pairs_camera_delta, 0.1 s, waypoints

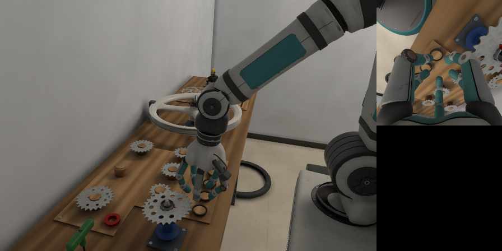R 31 167 729, -11 88 45, -83 -33 44, 47, tips 0 -34 146, 29 -9 146, 18 25 146, -18 24 146, -29 -10 146. Camera 553, 2 -90 -44

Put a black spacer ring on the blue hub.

position x=-1 y=+11 z=+4 rotation rx=+0.3 ry=+0.2 rz=+1.3 grip=+4 thumb thumb_x=+0 thumb_y=+0 thumb_z=+1 index index_x=+3 index_y=-1 index_z=+1 middle middle_x=+2 middle_y=+3 middle_z=+1 ring ring_x=-3 ring_y=+3 ring_z=+1 little little_x=-3 little_y=-1 little_z=+1
